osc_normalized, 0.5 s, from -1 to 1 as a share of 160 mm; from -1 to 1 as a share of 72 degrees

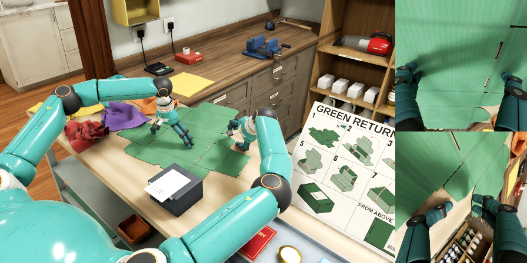R 767 -105 889, 40 56 -72, 41 59 69, 35, tips 0 -24 144, 12 28 147, -12 28 146. L 663 115 873, 16 2 -99, -1 100 2, 126, tips 0 84 140, 12 -86 140, -12 -83 141. Base. Camera -128 -489 1555, 71 44 -55, 51 -86 -2

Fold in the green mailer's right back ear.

[0.001, 0.028, 0.000, -0.002, -0.001, -0.011, 0.29, 0.000, -0.031, 0.001, 0.000, 0.000, 0.000, 0.000, 0.000, 0.000, 0.001, 0.000, -0.004, 0.000, 0.000, 0.000, -1.00, 0.000, 0.000, 0.000, 0.000, 0.007, 0.006, 0.000, 0.000, 0.000, 0.000, 0.000, 0.000]
